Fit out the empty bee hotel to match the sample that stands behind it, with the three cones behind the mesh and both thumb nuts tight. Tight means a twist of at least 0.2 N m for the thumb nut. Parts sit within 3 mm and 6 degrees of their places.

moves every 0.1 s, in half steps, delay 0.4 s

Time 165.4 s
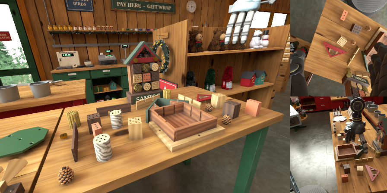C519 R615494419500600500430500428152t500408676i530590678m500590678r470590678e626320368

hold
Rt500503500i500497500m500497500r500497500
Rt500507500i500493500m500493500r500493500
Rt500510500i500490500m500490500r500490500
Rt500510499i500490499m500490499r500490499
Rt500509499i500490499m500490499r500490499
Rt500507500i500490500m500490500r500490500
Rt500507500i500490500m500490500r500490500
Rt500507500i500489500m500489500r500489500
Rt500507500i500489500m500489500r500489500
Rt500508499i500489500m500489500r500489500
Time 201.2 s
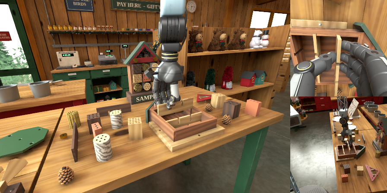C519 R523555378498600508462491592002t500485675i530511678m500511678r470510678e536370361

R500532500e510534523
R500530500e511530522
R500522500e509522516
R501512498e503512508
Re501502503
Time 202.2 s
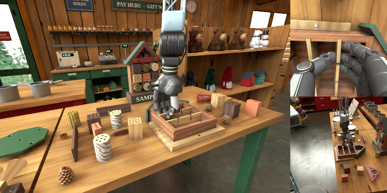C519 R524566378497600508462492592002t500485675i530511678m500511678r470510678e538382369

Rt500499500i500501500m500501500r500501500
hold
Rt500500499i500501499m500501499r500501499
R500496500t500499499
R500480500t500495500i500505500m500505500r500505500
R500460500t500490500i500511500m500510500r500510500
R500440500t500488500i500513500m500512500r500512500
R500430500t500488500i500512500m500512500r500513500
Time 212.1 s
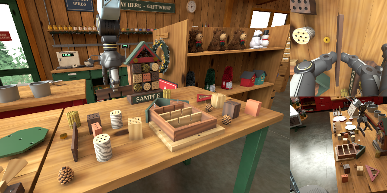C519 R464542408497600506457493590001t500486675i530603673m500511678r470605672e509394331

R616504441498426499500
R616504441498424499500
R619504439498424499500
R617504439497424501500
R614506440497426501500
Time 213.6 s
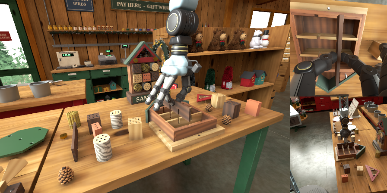C519 R530550373494600497408493462001t500486675i530600675m500511678r470605672e548366371

R501504498502502507500
R503504499503500508500
R502502501502500505500
R498504499
R498508499
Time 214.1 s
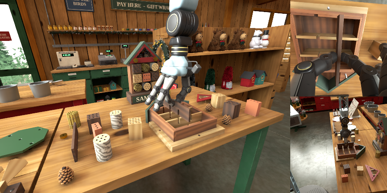C519 R530550373494600497408493462001t500486675i530600675m500511678r470606672e549366371

R500508500
R502506501
R501504496
R502504494
R501506496498500499500
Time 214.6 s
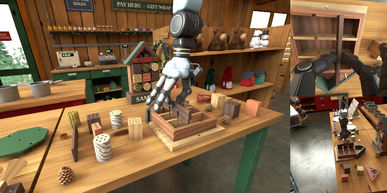C519 R530552372490599498408490462001t500486675i530600675m500511678r470606672e552368375

R502506501496500499500
R499508502494500498500
R499508502494500498500
R500506500496500499500
hold
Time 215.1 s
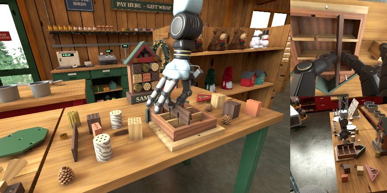C519 R530553372490599498408490462001t500486675i530600675m500511678r470606672e552369375

hold
R501514498502500501500
R501528496504500501500
R502532494503500503500
R501528498
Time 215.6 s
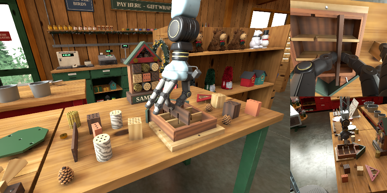C519 R530555373491599495408490463001t500486675i530600675m500511678r470606672e552371376

R502528501502500501500
R500532500
R500530500
R500522500
R502512501
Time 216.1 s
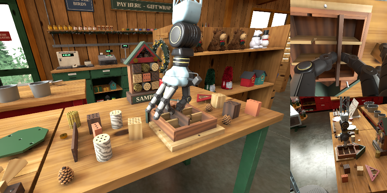C519 R530560372490599496408489463001t500486675i530600675m500511678r470606672e552376378

hold
hold
R500500500t500515493m500474487r500502499
Rt500505498m500491496r500501500
Rt500499500m500500501
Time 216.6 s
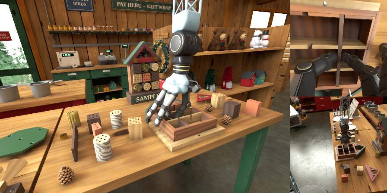C519 R530566372490599497408490462001t500486675i530600675m500511678r470606672e550382379

Rm500501500
R500500500t500499500
R500496500m500500499
R500478500t500497500m500502499
R500454500t500492500i500508495m500507499r500507496
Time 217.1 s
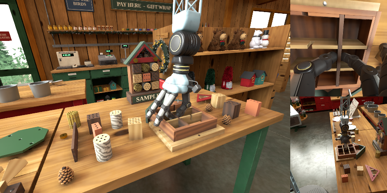C519 R530566372490599497408490462004t500485675i530600675m500513679r470606672e550382379

R496422500500504500500t500488500i500514491m500511500r500508495
R486406499498512499500t500487500i500519487m500512500r500513490
R460426493497534497500i500515489m500509500r500512490
R436462488496556494500t500495500i500511491m500505500
R418492485494568493500i500507495r500509492
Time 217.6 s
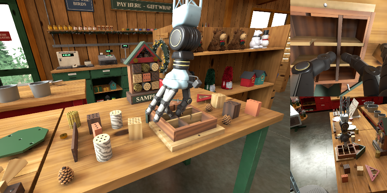C519 R530560372490599497408490463014t500480675i530603673m500517677r470608670e551378378

R413500485496570494500r500508493
R419502487496570494500e412512412
R422500486497568497500r500506494e412512401
R422502486497566497500i500501499r500503497e415516395
R423502487498566495500r500503497e418522388
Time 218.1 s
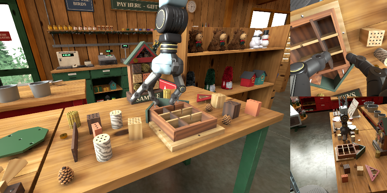C519 R517548370492600498400492502035t500469676i530624658m500528678r470617663e543364365

R423500489500566496500r500503497e422528383
R423500487500566496500i500502498r500507494
R422502486501566496500r500507494
R422502486501566496500r500507493
R423502489501566496500r500503497
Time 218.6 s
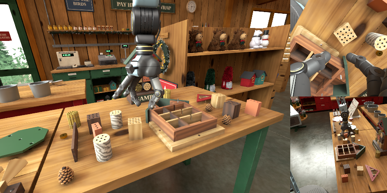C519 R498548367496600498419498558036t500469676i530623659m500528678r470618663e522368341

R425502489501568498500
R425502488501568498500i500503497e466560411
R425502488501566496500e470570408
R425502488503564497500e477568418
R425504488503564497500
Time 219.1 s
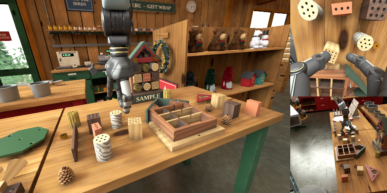C519 R478548364499600500465500594036t500469676i530623659m500528678r470625657e506379312

R426502490504564500500
R428502491504564500500
R427502488504564500500
R425502488503564499500
R427502488504564500500
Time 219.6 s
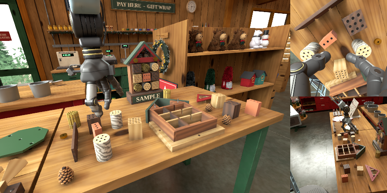C519 R459549361502600501522499597036t500469676i530622659m500528678r470625656e499395292

R429502489504564500500
R432502488504560500500e502572490
R447508494504548500500e503558503
R467522496502530501500
R485520500501514503500
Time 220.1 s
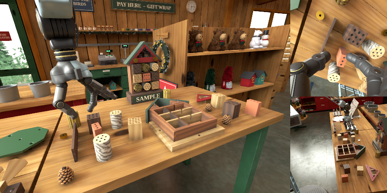C519 R441549358505600503571494570036t500469676i530622659m500528678r470625656e498410286

hold
hold
R501500498
hold
R503504499t500501500i500502498m500499500
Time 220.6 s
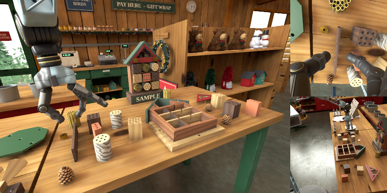C519 R431553357507600503589492546036t500469676i530622659m500528678r470625656e498423287

R510512487500504500500t500504500m500496500
R517524474500506500500
R517540472500506500500t500504500i500503497m500496500
R513550477500504500500t500504500m500496500
R510554487500504500500t500504500m500496500
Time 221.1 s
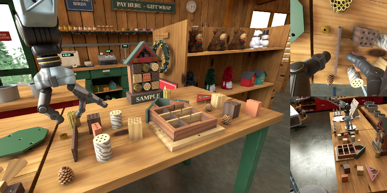C519 R431553356506600503589493546035t500469676i530622660m500528678r470625656e498423287

R504548491t500504500m500496500
R501532496t500504500m500496500
R501518498t500504500m500496500
Rt500504500m500496500
Rt500504500m500496500
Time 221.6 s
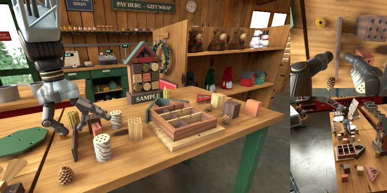C519 R434564351507600503591493542023t500475675i530621660m500521678r470625656e499427284

Rt500504500m500496500
Rt500504500m500496500
Rt500504500m500496500
Rt500504500m500496500
Rt500499500m500499500
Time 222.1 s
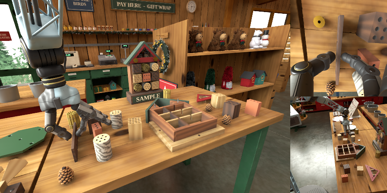C519 R434568350506600503591493542011t500481675i530621660m500516678r470625656e499431285

Rt500507497i500502499m500486494r500496504
R502486501t500516493i500498502m500474487r500493506
R502462501t500521490i500494505m500469482r500493506e494472487
R500428500i500492506r500492506e492446477
R501398498t500521490i500492506m500469483r500492506e490426470
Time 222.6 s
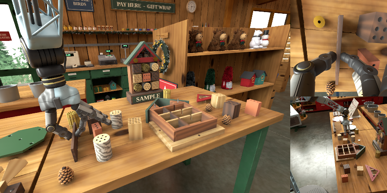C519 R434568350506600503591493542006t500484676i530621660m500513678r470625657e499431285

R516386504i500493505r500492506e494406467
R541392512i500492505r500492505
R578424520i500493505r500492505
R609464528499502497500i500494504r500492505e503430488
R629496532r500492505e503450497
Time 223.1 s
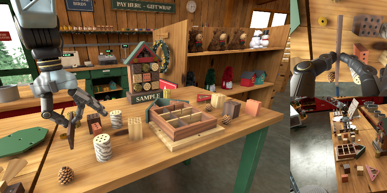C519 R434552350506600503591494542001t500486675i530613667m500510677r470614666e498420281

R632504535499502497500i500501499e504456506
R632504535i500501499
R634502536501502498500i500500499r500499500
R635504534i500497501e506460535
R635502534i500495502r500499500e506466539
